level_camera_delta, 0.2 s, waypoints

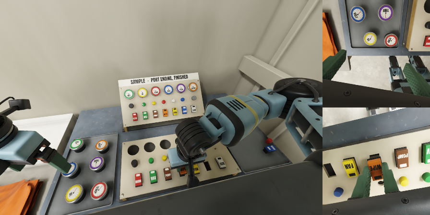R 79 471 171, 0 100 0, -98 0 -21, 22. L -295 311 115, 1 100 -1, 100 -1 -4, 110. Base. Head -11 44. Camera 1431, 0 69 72, 100 0 0

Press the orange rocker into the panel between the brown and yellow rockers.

R501501500500501500487 B500500500 E500500
